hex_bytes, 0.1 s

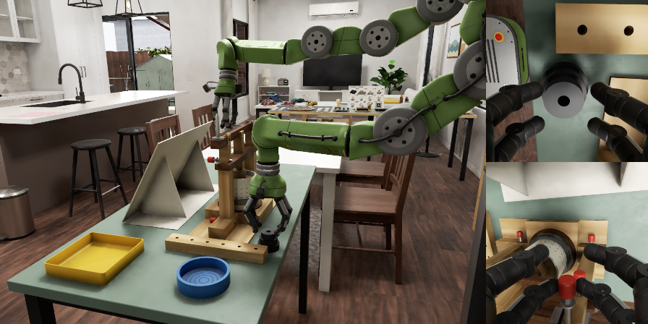R -66 199 1223, -8 97 -24, 33 26 91, 30, tips 18 -23 147, 18 23 146, -18 14 148, -18 -14 148. L 59 419 877, 0 100 0, -95 0 31, 42, tips 19 28 146, 18 -29 146, -18 -29 146, -18 29 146. Base. Camera 479, 0 26 96, 100 2 0

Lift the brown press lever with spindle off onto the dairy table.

7F87FE7FF800800800C2F80080080080080080080080080080080080076183870080A8007FE85B7FA8268018007D98008007D9800800822800800800800
